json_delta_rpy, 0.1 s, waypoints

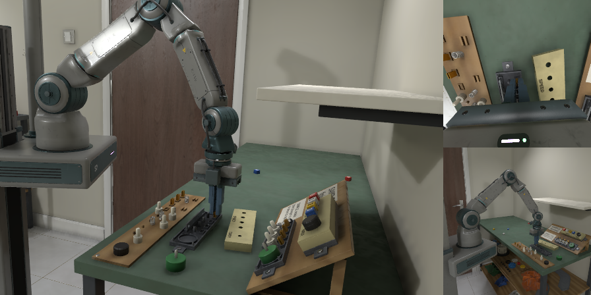R 511 -226 830, 0 0 -100, 93 -37 0, 5. Base. Camera 451 -1057 1164, 8 98 -20, 100 -7 6

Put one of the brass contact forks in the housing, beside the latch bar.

{"arm": {"position": {"x": -0.1, "y": 0.1, "z": 0.0}, "rotation": {"roll": -0.5, "pitch": 0.0, "yaw": -0.3}, "grip": 0.13}, "base": {"forward": 0.5, "left": 0.0, "turn_left": 0.0}}
